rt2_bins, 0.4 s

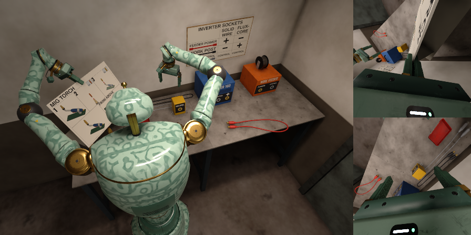R 483 -255 1237, 0 1 -100, 65 76 1, 110. L 532 230 1326, -8 -58 -81, 59 63 -51, 3. Base. Camera -485 -19 2020, 65 -18 -74, -30 -95 -3

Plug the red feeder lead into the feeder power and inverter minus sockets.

0 128 128 128 128 128 128 0 152 191 128 130 127 198 255 128 128 128
